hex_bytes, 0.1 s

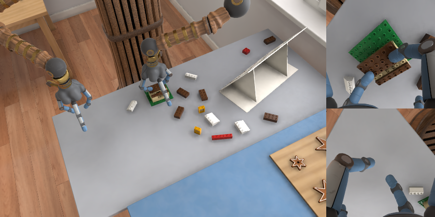R -514 1074 814, 0 100 0, 93 0 38, 41, tips 0 -30 179, 146 0 157, 0 30 179, -146 0 157. L -142 1143 976, 0 100 0, 89 0 46, 50, tips 0 35 162, 146 0 157, 0 -34 162, -146 0 157. Base. Camera 1197, -8 81 59, 100 9 0

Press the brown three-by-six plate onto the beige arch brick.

800800800800800800C9C8008008008008008008008008008008008007FC7FE7FE800800800BC3800800800800800800800800800800800800800800800
